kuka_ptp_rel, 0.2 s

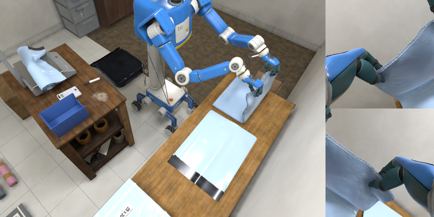R joints 47 15 -11 86 3 -72 25, 765 -132 1027, 39 0 -92, 92 -2 39, 4, tips 26 27 126, 21 49 125, 6 43 123. L joints 52 15 -19 83 4 -71 31, 768 79 1028, 39 -1 -92, -92 2 -39, 5, tips 6 -27 125, 21 -44 123, 9 -52 127. Torso joints 605. Base. Camera 805 -1058 1967, -35 44 -83, 77 64 1

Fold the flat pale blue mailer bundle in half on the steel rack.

R: PTP_REL {A1 3.99, A2 -0.39, A3 0.30, A4 -8.71, A5 -0.20, A6 5.86, A7 -0.26}
R: GRIP(0.0)
L: PTP_REL {A1 3.82, A2 -0.82, A3 0.50, A4 -8.85, A5 0.05, A6 6.07, A7 -0.52}
L: GRIP(0.0)
